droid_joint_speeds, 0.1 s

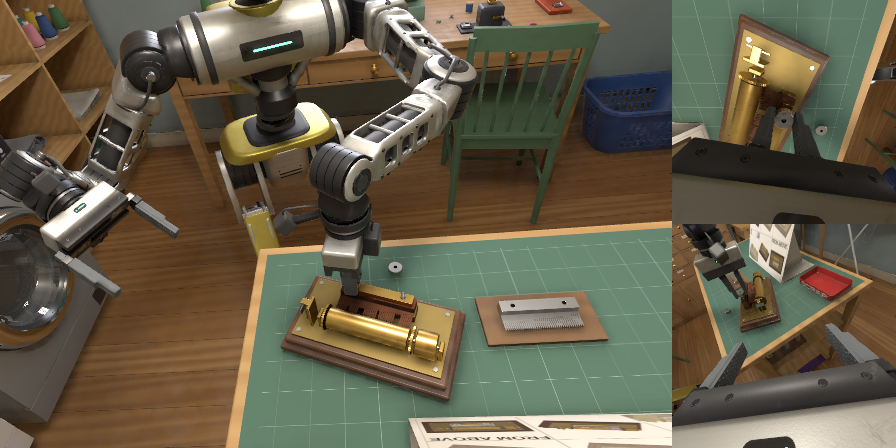R joints -5 38 34 126 -94 83 -30, 396 -303 978, 63 59 -50, 69 -73 0, 110. L joints 81 4 -79 66 -102 95 -63, 503 -19 895, 0 0 -100, -84 55 0, 25. Torso joints 368. Base. Camera 891 -141 1413, -69 19 -70, 35 93 -10

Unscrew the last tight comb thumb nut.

[0.00, 0.00, 0.00, 0.00, 0.00, 0.00, 0.00, 0.00, -0.06, -0.01, 0.10, -0.01, -0.09, 0.06, 2.24, 0.88, 0.000, 0.000, 0.000, 0.00]
